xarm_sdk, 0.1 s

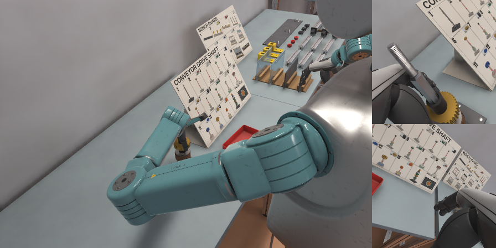R 404 -338 213, 0 0 -100, 100 0 0, 96, tips 15 -12 123, 21 106 124, 4 106 125. L 530 166 132, -1 -27 -96, -100 1 1, 50, tips 14 -14 124, 24 -80 125, 6 -78 125. Base. Camera -194 554 844, 69 -39 -61, -54 -84 -6
right.set_servo_cartesian([404.0, -338.1, 212.8, -179.9, 0.0, 90.0])
right.set_gripper_position(850)
right.move_thumb(15.0, -12.0, 123.1)
right.move_index(21.2, 105.6, 124.3)
right.move_middle(4.1, 106.3, 125.3)
left.set_servo_cartesian([530.0, 166.3, 132.1, 179.6, -15.4, -90.6])
left.set_gripper_position(441)
left.move_thumb(13.7, -14.1, 124.2)
left.move_index(23.6, -79.6, 125.2)
left.move_middle(5.8, -78.1, 124.9)
base.move(0.0, 0.0, 0.0)

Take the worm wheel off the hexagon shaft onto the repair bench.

right.set_servo_cartesian([403.9, -338.3, 212.6, -180.0, 0.0, 90.0])
left.set_servo_cartesian([530.5, 165.3, 160.1, 179.8, -15.5, -90.7])
left.set_gripper_position(313)
left.move_thumb(16.8, -33.7, 121.2)
left.move_index(22.6, -68.4, 123.5)
left.move_middle(5.8, -69.0, 123.0)
